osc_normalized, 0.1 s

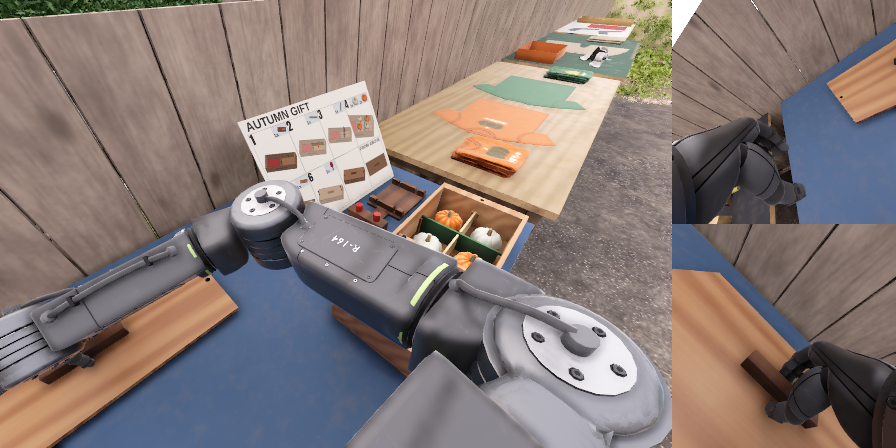R 536 149 30, 5 1 -100, 98 18 5, 32, tips 13 17 105, 17 61 105, 3 62 105, -10 63 102, -23 64 92. L 282 459 191, 0 0 -100, -92 -40 0, 44, tips 13 -11 105, 17 -67 105, 3 -68 105, -11 -68 102, -24 -70 92. Base. Head -40 43. Camera 116 -51 505, 56 -47 -68, -64 -76 0

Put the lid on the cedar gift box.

[0.000, 0.000, 0.000, 0.000, 0.000, 0.000, 0.49, -0.006, -0.064, 0.013, 0.000, 0.021, 0.000, 0.000, 0.000, 0.000, 0.000, 0.000, 0.000, 0.000, 0.000, 0.000, 0.000, 0.000, 0.000, 0.000, 0.000, 0.000, -0.11, 0.000, 0.000, 0.000, 0.000, 0.000, 0.000, 0.000, 0.000, 0.000, 0.000, 0.000, 0.000, 0.000, 0.000, 0.000, 0.000, 0.000, 0.000, 0.000, 0.000]
